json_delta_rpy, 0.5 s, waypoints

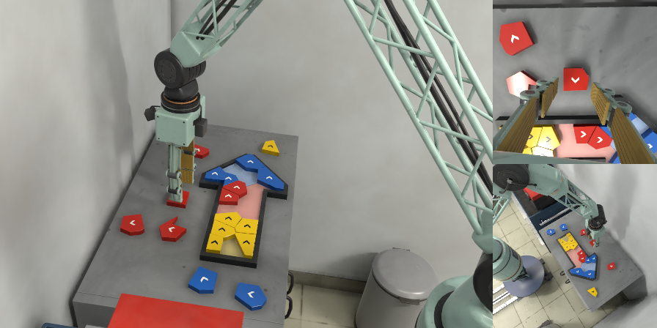R 708 -341 61, -1 0 -100, -14 -99 0, 67. Base. Camera 469 628 886, 6 -80 -60, -99 -14 8

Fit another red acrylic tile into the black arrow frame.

{"arm": {"position": {"x": 0.8, "y": -0.8, "z": -29.0}, "rotation": {"roll": 0.0, "pitch": -0.3, "yaw": 0.1}}, "base": {"forward": 0.1, "left": 0.0, "turn_left": 0.0}}
